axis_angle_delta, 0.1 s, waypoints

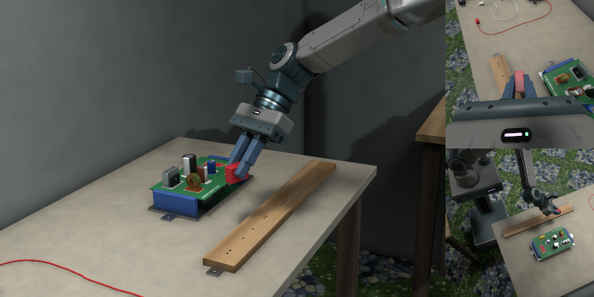R 514 463 113, 18 64 -74, 96 -28 -1, 17. Camera -1 1240 490, 54 -77 -34, -83 -56 -4

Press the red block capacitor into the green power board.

position: 4.2 -4.4 0.0; rotation: -0.01 -0.01 -1.00 17.9; gripper: 0.0
